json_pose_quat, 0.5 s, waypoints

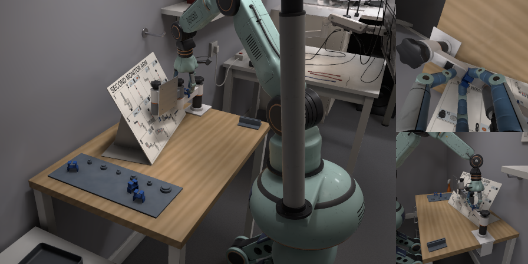R 464 -309 923, 0 -17 -98, 3 98 -17, 28, tips 0 -21 146, 19 12 148, -19 13 148. Base. Camera -214 1013 1529, 37 -79 -48, -89 -45 5
{"arm": {"position": [0.464, -0.309, 0.923], "rotation": [0.000, -0.014, -0.996, 0.087], "gripper": 0.028, "thumb": [0.000, -0.021, 0.146], "index": [0.019, 0.012, 0.148], "middle": [-0.019, 0.013, 0.148]}, "base": [0.000, 0.000, 0.000]}

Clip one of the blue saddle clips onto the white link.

{"arm": {"position": [0.464, -0.309, 0.927], "rotation": [0.000, -0.014, -0.996, 0.089], "gripper": 0.013, "thumb": [0.000, -0.021, 0.147], "index": [0.006, 0.007, 0.141], "middle": [-0.006, 0.008, 0.141]}}
